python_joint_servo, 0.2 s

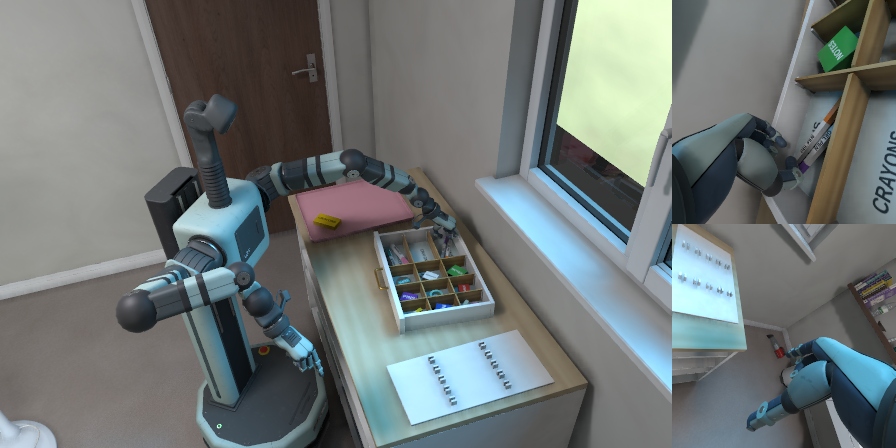R joints 160 64 38 129 72 7 -20, 441 -331 992, 1 0 -100, 97 -25 1, 61, tips 13 -11 103, 12 90 104, 5 37 62, -8 34 55. L joints 108 16 -27 65 -20 -3 -7, 622 461 798, -4 17 -98, -100 -8 2, 9, tips 15 -24 91, 14 -54 92, 6 -37 62, -8 -34 55. Torso joints 670. Base. Camera 886 -1030 2025, -33 72 -60, 93 36 -9
right.servo_j([2.790, 1.113, 0.661, 2.250, 1.251, 0.117, -0.343])
right.gripper.move(0.061)
right.move_thumb(0.013, -0.011, 0.103)
right.move_index(0.012, 0.090, 0.104)
right.move_middle(0.005, 0.037, 0.062)
right.move_ring(-0.008, 0.034, 0.055)
left.servo_j([1.883, 0.275, -0.477, 1.137, -0.353, -0.060, -0.117])
left.gripper.move(0.009)
left.move_thumb(0.015, -0.024, 0.091)
left.move_index(0.014, -0.054, 0.092)
left.move_middle(0.006, -0.037, 0.062)
left.move_ring(-0.008, -0.034, 0.055)
torso.move(0.670)
base.move(0.000, 0.000, 0.000)

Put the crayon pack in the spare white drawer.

right.move_thumb(0.013, -0.010, 0.103)
right.move_index(0.013, 0.089, 0.104)
left.servo_j([1.982, 0.260, -0.507, 1.189, -0.368, -0.108, -0.129])
left.move_index(0.014, -0.054, 0.091)
